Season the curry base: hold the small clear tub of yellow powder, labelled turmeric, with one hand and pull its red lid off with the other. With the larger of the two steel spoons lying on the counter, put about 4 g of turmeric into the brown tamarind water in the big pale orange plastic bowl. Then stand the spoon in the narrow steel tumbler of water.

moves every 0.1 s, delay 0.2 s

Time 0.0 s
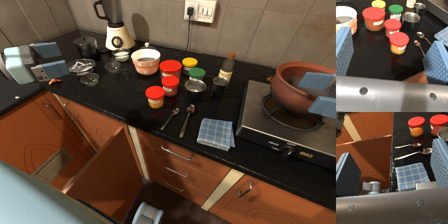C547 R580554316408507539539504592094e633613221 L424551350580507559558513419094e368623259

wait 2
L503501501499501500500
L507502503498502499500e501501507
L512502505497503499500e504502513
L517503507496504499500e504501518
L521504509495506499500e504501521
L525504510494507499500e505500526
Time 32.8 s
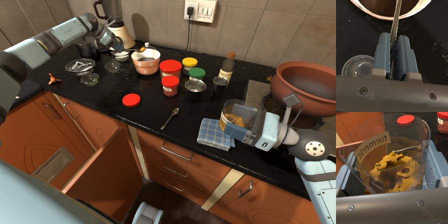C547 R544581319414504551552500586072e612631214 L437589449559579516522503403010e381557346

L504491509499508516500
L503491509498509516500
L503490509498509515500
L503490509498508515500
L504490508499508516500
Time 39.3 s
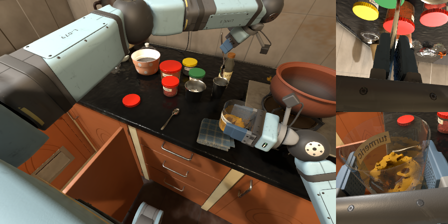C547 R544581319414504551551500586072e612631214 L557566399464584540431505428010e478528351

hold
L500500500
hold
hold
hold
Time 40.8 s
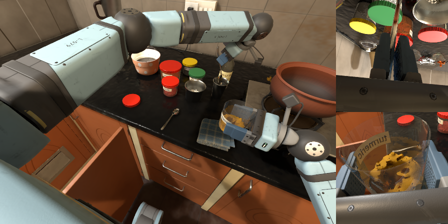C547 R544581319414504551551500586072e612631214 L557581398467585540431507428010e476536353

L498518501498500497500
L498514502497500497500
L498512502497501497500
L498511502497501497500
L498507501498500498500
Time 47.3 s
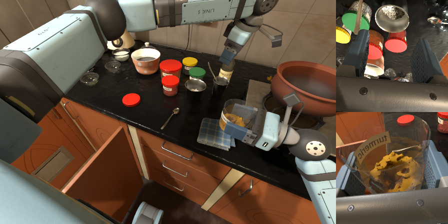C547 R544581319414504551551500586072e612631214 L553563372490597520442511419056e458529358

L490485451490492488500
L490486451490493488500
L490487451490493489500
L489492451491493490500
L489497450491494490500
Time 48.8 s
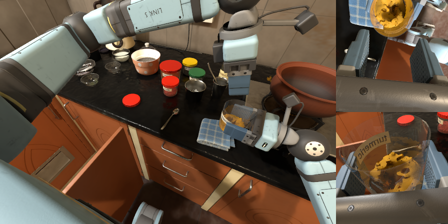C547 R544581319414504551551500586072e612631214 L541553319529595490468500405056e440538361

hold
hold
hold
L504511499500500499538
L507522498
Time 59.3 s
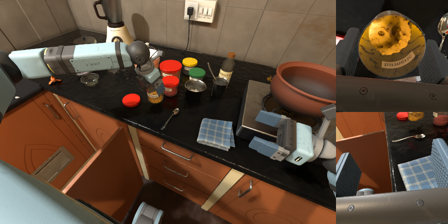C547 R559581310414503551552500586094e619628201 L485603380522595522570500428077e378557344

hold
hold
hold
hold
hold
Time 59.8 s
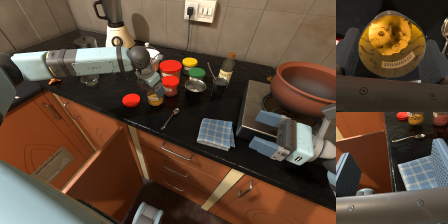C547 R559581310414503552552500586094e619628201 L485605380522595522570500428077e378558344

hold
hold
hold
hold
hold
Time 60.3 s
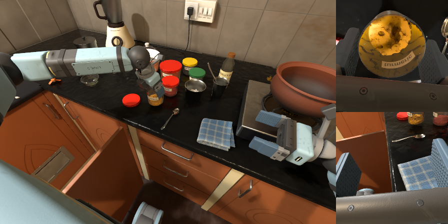C547 R559581310414503552552500586094e619628201 L485605380522595522570500428077e378558344

L500504500
L500508500
L500509500
L500507500
L500505500
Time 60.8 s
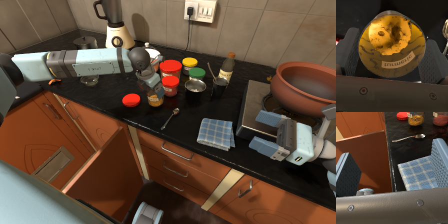C547 R559581310414503552552500586094e619628201 L485607380522595522570500428077e378558344

L500503500
L500502500
hold
hold
hold
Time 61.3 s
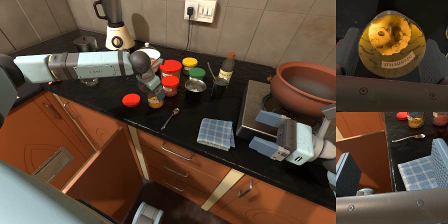C547 R559581310414503552552500586094e619628201 L485610380522595521570500428077e378559344

hold
L500499500500500500517
hold
L500500500
hold
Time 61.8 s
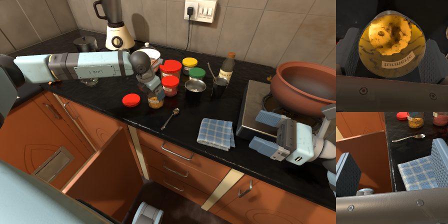C547 R559581310414503551552500586094e619628201 L485610380522595521570500428077e378559344

hold
hold
L500499499
L497489497
L494476495
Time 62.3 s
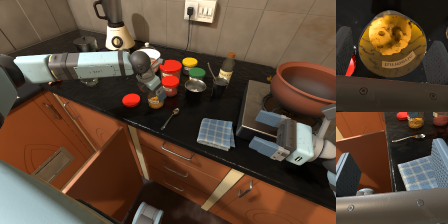C547 R559581310414503552552500586094e619628201 L485610380522595521570500428094e378559344

L494467494
L494463494
L494459494e493483498
L494456494e495482499
L495462495e496487499
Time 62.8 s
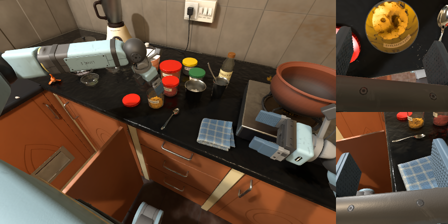C547 R559581310414503551552500586094e619628201 L482596378522595522570500428094e375555343

L496471496e499489500
L498484498e499494500
L500495500
hold
hold
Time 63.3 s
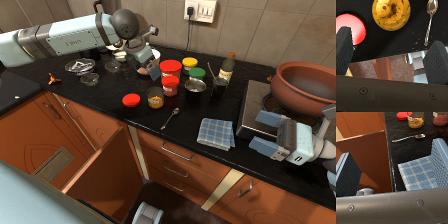C547 R559581310414503551552500586094e619628201 L480578375522595522570500428094e373548342

hold
hold
hold
hold
hold
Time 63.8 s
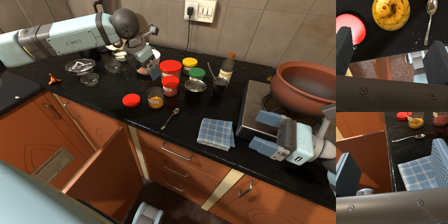C547 R559581310414503552552500586094e619628201 L480578375522595522570500428094e373548342

hold
hold
hold
hold
hold
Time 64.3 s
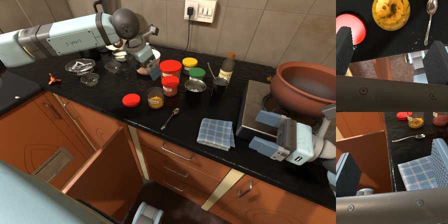C547 R559581310414503552552500586094e619628201 L480578375522595521570500428094e373548342

hold
hold
hold
hold
hold
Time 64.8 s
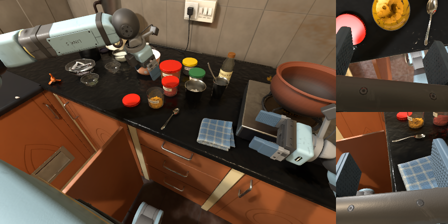C547 R559581310414503552552500586094e619628201 L480578375522595521570500428094e373548342

hold
hold
hold
hold
hold
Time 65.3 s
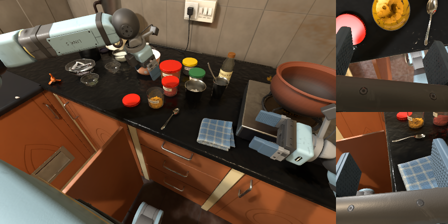C547 R559581310414503552552500586094e619628201 L480578375522595521570500428094e373548342

done
